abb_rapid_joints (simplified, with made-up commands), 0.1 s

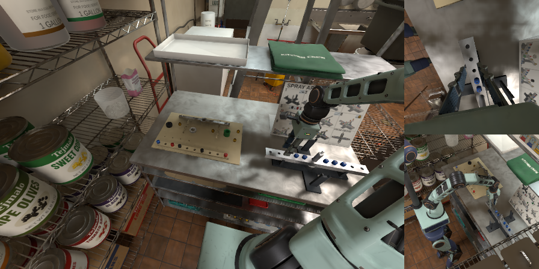R joints 48 34 42 106 -29 50 -83, 485 -130 123, 1 0 -100, 100 1 1, 34. Torso joints 424. Base. Camera -4 154 678, 65 16 -75, 24 -97 0
MoveAbsJ [48.4,34.1,41.8,106.5,-28.9,50.2,-83.0], v10, fine, tool0;
g_MoveTo 33.7;
Set_torso [423.7];
Set_base [0.0,0.0,0.0];

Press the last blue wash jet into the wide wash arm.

MoveAbsJ [42.9,32.5,42.0,109.7,-28.4,48.5,-76.5], v400, fine, tool0;
